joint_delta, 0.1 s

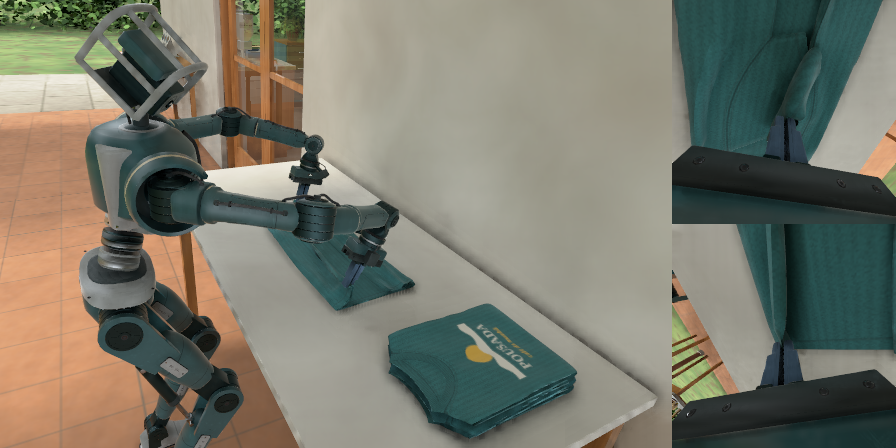R joints 89 40 -108 69 -72 97 -63, 467 -295 59, -45 0 -89, 89 0 -45, 3. L joints 91 27 -103 63 105 -90 -55, 538 192 85, -23 -1 -97, -97 0 23, 3. Torso joints 367. Base. Camera -80 -1186 757, 44 78 -45, 89 -46 6

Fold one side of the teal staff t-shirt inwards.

R489482499465506510483498 L483479495455497509476497 T499 B500500500
